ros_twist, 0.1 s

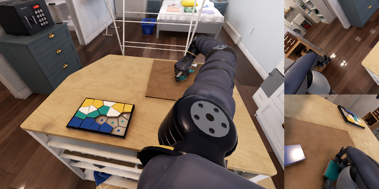R 189 -737 8, 0 0 -100, 40 92 0, 28, tips 17 18 107, 16 77 108, 6 44 66, -10 41 59, -21 40 53. L 610 -9 232, 0 0 -100, -100 0 0, 96, tips 15 12 123, 21 -106 124, 4 -106 125, -13 -107 122, -28 -104 102. Base. Head -61 44. Camera 90 -72 497, 35 -63 -70, -88 -48 0

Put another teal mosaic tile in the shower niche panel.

right_twist: {linear: {x: 0.009, y: 0.024, z: 0.075}, angular: {x: 0.00, y: 0.00, z: 0.14}}
right_gripper: {position: 0.013}
right_thumb: {thumb_x: 0.000, thumb_y: 0.000, thumb_z: 0.000}
right_index: {index_x: 0.000, index_y: 0.000, index_z: 0.000}
right_middle: {middle_x: 0.000, middle_y: 0.000, middle_z: -0.010}
right_ring: {ring_x: 0.000, ring_y: 0.000, ring_z: 0.000}
right_little: {little_x: 0.000, little_y: 0.000, little_z: 0.000}
left_twist: {linear: {x: 0.000, y: 0.000, z: 0.000}, angular: {x: 0.00, y: 0.00, z: 0.00}}
left_gripper: {position: 0.096}
left_thumb: {thumb_x: 0.000, thumb_y: 0.000, thumb_z: 0.000}
left_index: {index_x: 0.000, index_y: 0.000, index_z: 0.000}
left_middle: {middle_x: 0.000, middle_y: 0.000, middle_z: 0.000}
left_ring: {ring_x: 0.000, ring_y: 0.000, ring_z: 0.000}
left_little: {little_x: 0.000, little_y: 0.000, little_z: 0.000}
cmd_vel: {linear: {x: 0.000, y: 0.000}, angular: {z: 0.00}}
head: {pan: 0.00, tilt: 0.00}
